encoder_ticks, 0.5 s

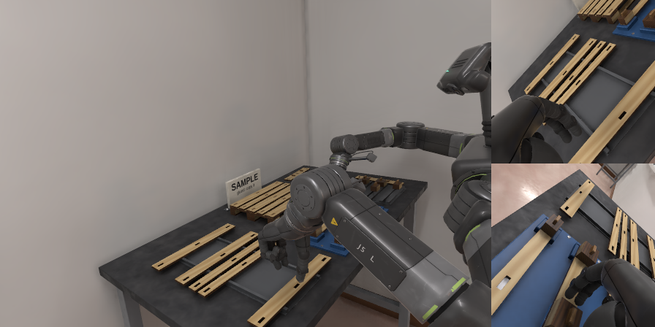R joints 102 32 -89 100 107 -57 -27, 469 1 46, 2 1 -100, -2 100 1, 44, tips 15 17 124, 24 76 126, 6 76 126, -10 40 66, -21 40 59. L joints 121 110 -83 122 101 -79 -3, 336 452 128, 0 0 -100, -96 29 0, 41, tips 15 -19 125, 24 -75 126, 6 -75 126, -10 -40 66, -21 -39 60. Torso joints 171. Base. Camera 14 907 502, 65 -71 -27, -75 -66 -8
3211,2413,1039,3187,3269,1397,1736,44,15,17,124,24,76,126,6,76,126,-10,40,66,-21,40,59,3422,3304,1105,3435,3193,1150,2008,41,15,-19,125,24,-75,126,6,-75,126,-10,-40,66,-21,-39,60,171,0,0,2048

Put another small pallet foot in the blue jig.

3251,2513,1089,3215,3345,1312,1687,44,15,18,124,24,76,126,6,76,126,-10,40,66,-21,39,60,3421,3304,1105,3437,3192,1151,2010,41,15,-19,125,24,-75,126,6,-75,126,-10,-40,66,-21,-39,60,171,0,0,2048
